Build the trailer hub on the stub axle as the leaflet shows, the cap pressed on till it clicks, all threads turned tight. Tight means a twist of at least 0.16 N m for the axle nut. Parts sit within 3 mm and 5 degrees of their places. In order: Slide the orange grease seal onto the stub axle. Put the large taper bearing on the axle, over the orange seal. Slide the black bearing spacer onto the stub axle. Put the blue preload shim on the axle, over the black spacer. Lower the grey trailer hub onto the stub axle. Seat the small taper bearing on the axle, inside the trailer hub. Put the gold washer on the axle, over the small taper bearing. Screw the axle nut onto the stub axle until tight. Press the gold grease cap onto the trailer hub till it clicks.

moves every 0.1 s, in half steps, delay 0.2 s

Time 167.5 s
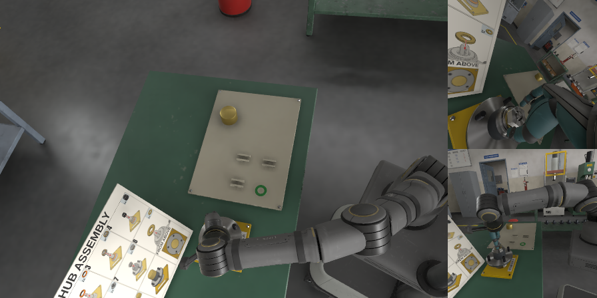C560 R461734318500600500489500599028t511511604i513567605m506536559e545687303

Rt501501501
Rm500500501
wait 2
R499498502500462500500
R499498502500422500500e565432480
R502498501501388498500
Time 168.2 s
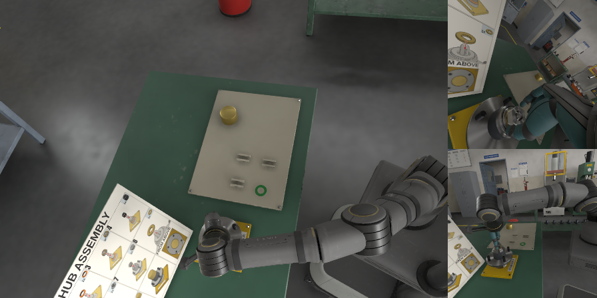C560 R461734318500600500485500599027t512512605i513566605m505537562e546686303

R504500502501376498500
R502500501500372500500
R502500501500370500500
R502500501498370499500
R500498500499376502500
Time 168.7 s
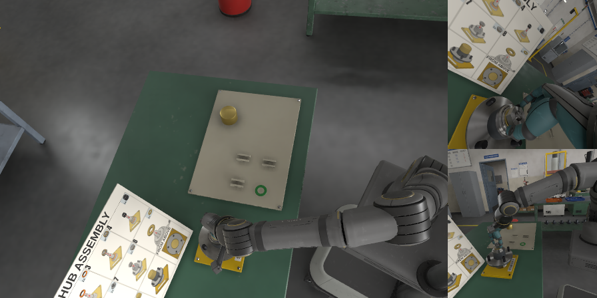C560 R461734318501600500419501558027t512512605i513566605m505537562e560668307

R499494502498410504500
R497492501498448504500
R499494502
hold
R499498502500498500500
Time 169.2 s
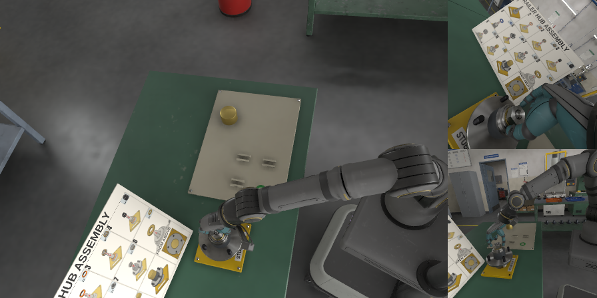C560 R461734318500600501400500504027t512512605i513566605m505537562e561660323

hold
hold
Rt500506500i500495501
Rt500511500i500489501
Rt500512500i500488500
Rt500504499i500495499
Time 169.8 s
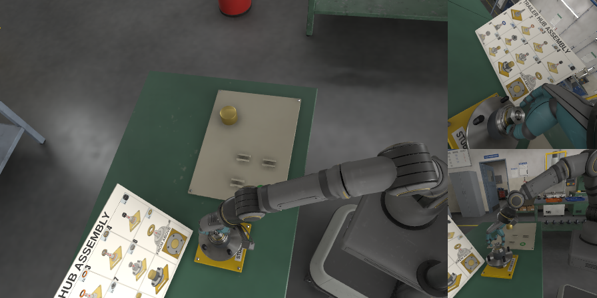C560 R461733317501600501400500503020t512517605i513562606m505537562e561660323

Rt501516495i502486495m500500498
Rt503531487i505472487m500500497
Rt505540481i507465481
Rm500500497
Rt504541480i507464480
Rm500500497
hold
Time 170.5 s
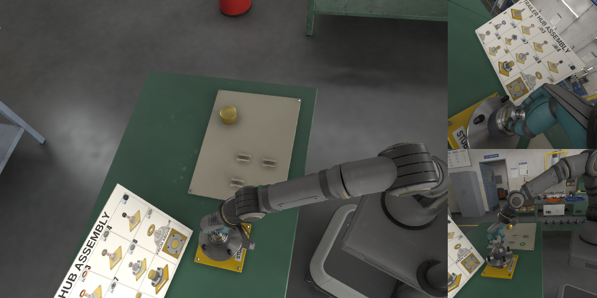C560 R461734318501600501400501504014t513520604i513556605m505537558e561660323

R499498502
Rm500500498
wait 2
R499498502500518500500m500500498
R499500502500534500500
R499498502500550500500
R499498502499556502500
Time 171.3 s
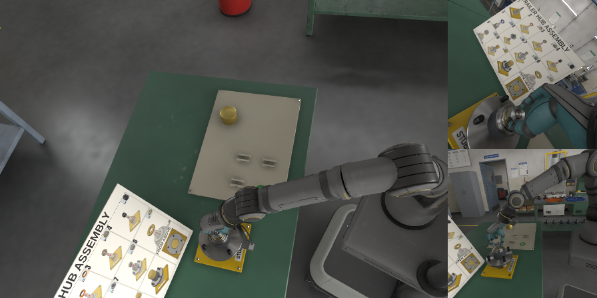C560 R461734318501600501401501511014t512520604i513556605m505537554e561661321

R498498504501558503500t506538482i505466482m500501499
R500498504501558503500t508532487i504472487
R500498504502558501500t511535484i504469484e495534441
R500498504500558500500t513539481i505466481
R500498504500558500500t514540479i505465480
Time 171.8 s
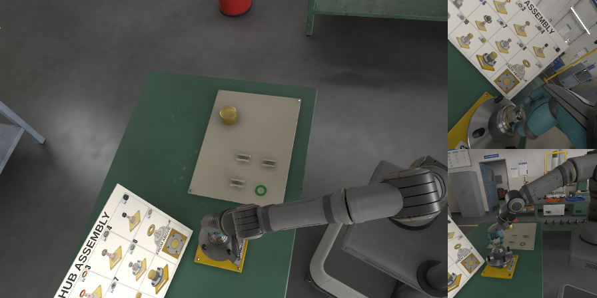C560 R461734317500600500412500547013t506521604i514555605m505538553e561665310

R500498504500556500500
R500498504500546500500t517540479
R503498503500536500500
R503498503501526498500
R503498503501522498500t520540479
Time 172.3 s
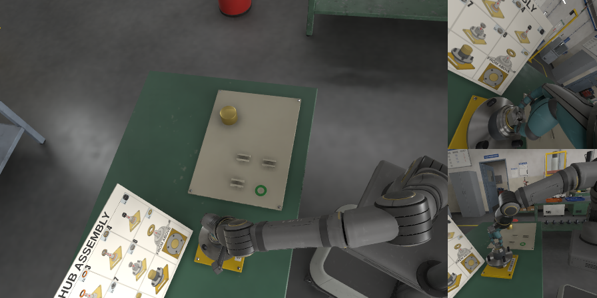C560 R461734317500600500433500574012t502522603i516554605m505538552e558672303

R503498503501522498500
R503498503500522500500t522540478
R503498503500520500500
R503498503500520500500
R501498503501520498500t523540477i504466480
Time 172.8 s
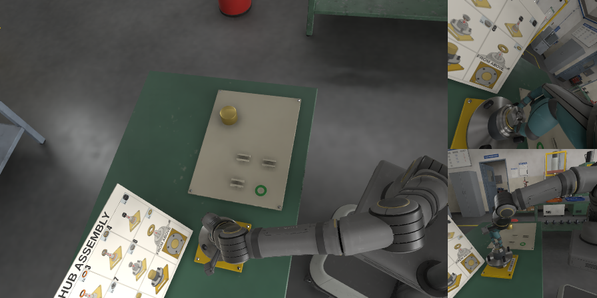C560 R461734318500600501444499583011t502522603i516554605m505538552e556675301

R501498503500498500500
hold
hold
hold
hold
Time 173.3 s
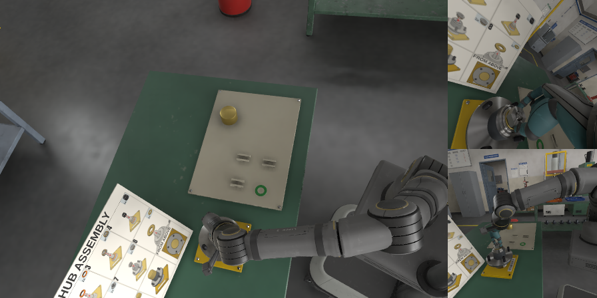C560 R461734318500600501444499583012t503522603i516554605m505538552e556675301

Rt519536484i503468482
Rt510516497i500486496
Rt500499500i500501500
hold
Rt501499500i500501500
Rt501498500i500501500
Rt502496500i500504500
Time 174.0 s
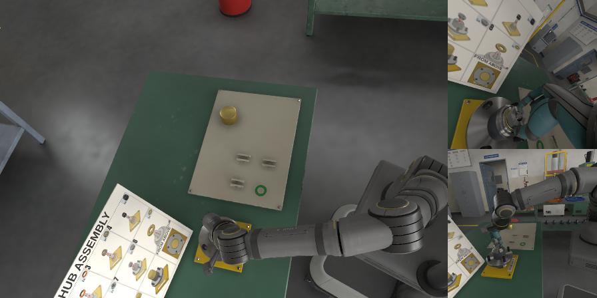C560 R461734318500600501445499583016t502519603i516557605m505538552e556675301

Rt507489500i499512500m500499504
Rt508492501i498512500m500500505
Rt507496501i498506500m500500505
Rt504501501i498500500m500500505
Ri499498500m500499504
Rt502501500i499498500m500499504
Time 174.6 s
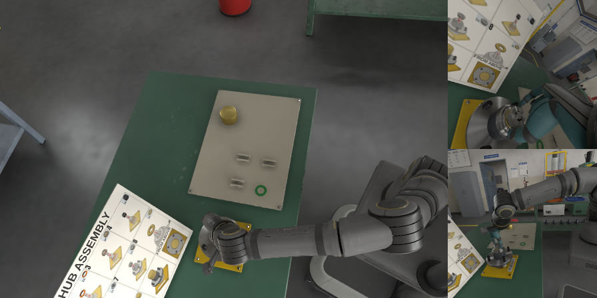C560 R461734318500600501445499583030t510510604i514569605m505537558e556675301

hold
hold
R500474504499500502500t500495500i500505500
R502450512496500505500t500490500i500511500
R506434542492500509500t500486500i500514500
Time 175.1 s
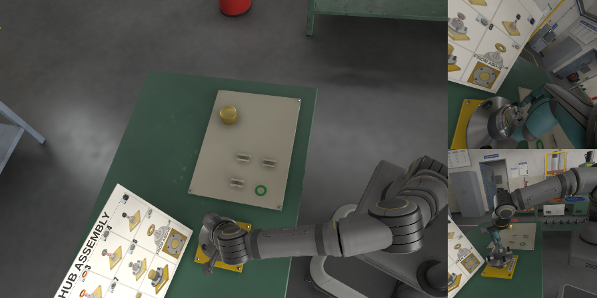C560 R461733318500600501445499583028t513511604i513568605m505536562e556675301

R511440576489500515500
R515464613488500517500
R519492634488500519500
R520512643488500517500
R520522648488500517500
